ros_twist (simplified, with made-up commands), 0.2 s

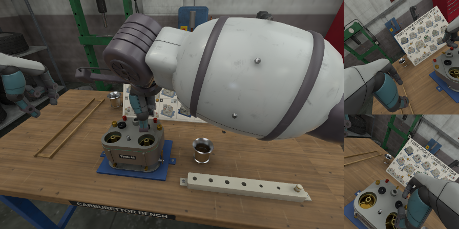R 737 -8 987, -6 -1 -100, 98 19 -6, 17, tips 24 32 133, 26 84 135, 8 54 93. L 702 280 1043, 1 0 -100, -100 3 -1, 23, tips 22 -28 153, 22 -89 155, 9 -54 92. Camera 385 -147 1284, 80 14 -59, 16 -99 -1

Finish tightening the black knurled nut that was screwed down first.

right_twist: {linear: {x: 0.001, y: 0.002, z: -0.055}, angular: {x: 0.00, y: 0.00, z: 0.00}}
right_gripper: {position: 0.017}
right_thumb: {thumb_x: 0.000, thumb_y: 0.000, thumb_z: 0.000}
right_index: {index_x: 0.000, index_y: 0.000, index_z: 0.000}
right_middle: {middle_x: 0.000, middle_y: 0.000, middle_z: 0.000}
left_twist: {linear: {x: 0.000, y: 0.000, z: 0.000}, angular: {x: 0.00, y: 0.00, z: 0.00}}
left_gripper: {position: 0.023}
left_thumb: {thumb_x: 0.000, thumb_y: 0.000, thumb_z: 0.000}
left_index: {index_x: 0.000, index_y: 0.000, index_z: 0.000}
left_middle: {middle_x: 0.000, middle_y: 0.000, middle_z: 0.000}
